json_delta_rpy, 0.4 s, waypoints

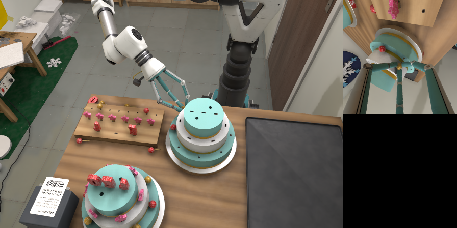R 488 -170 932, 32 71 -63, -93 35 -8, 13, tips 0 -14 198, 11 6 198, -11 6 198. Base. Camera 1039 -29 1638, -58 -20 -79, -27 96 -4

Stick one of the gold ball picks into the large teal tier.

{"arm": {"position": {"x": -0.3, "y": -0.8, "z": -5.1}, "rotation": {"roll": 0.7, "pitch": -1.3, "yaw": 0.0}, "grip": 0.00, "thumb": {"thumb_x": 0.0, "thumb_y": 5.8, "thumb_z": -2.3}, "index": {"index_x": -7.3, "index_y": -5.5, "index_z": -3.0}, "middle": {"middle_x": 8.1, "middle_y": -5.0, "middle_z": -3.0}}, "base": {"forward": 0.0, "left": -0.1, "turn_left": 0.0}}
